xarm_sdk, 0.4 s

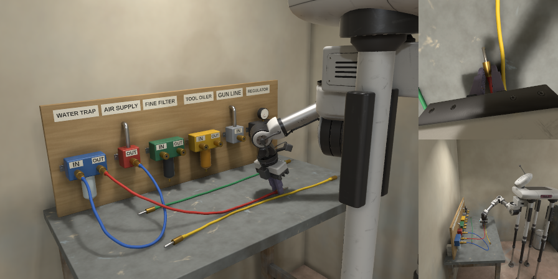R 622 -200 15, -1 -35 -94, -100 -1 1, 14. Base. Camera -156 637 488, 79 -56 -24, -59 -81 -4
arm.set_servo_cartesian([622.1, -199.7, 14.8, 179.5, -20.6, -89.5])
arm.set_gripper_position(110)
base.move(0.0, 0.0, 0.0)

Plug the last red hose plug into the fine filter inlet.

arm.set_servo_cartesian([627.9, -170.8, 71.4, 179.3, -20.5, -77.3])
arm.set_gripper_position(2)
base.move(0.1, 0.0, 0.0)
